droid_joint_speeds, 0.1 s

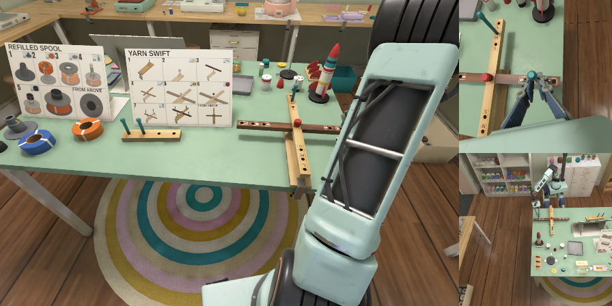R joints 31 33 -25 91 53 51 95, 526 -391 134, 53 3 -85, 4 -100 -1, 11. Torso joints 262. Base. Camera -2 122 597, 67 -11 -74, -16 -99 0

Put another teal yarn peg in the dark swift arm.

[0.01, 0.05, 0.02, 0.00, 0.04, -0.03, -0.04, 1.00, 0.000, 0.000, 0.000, 0.00]
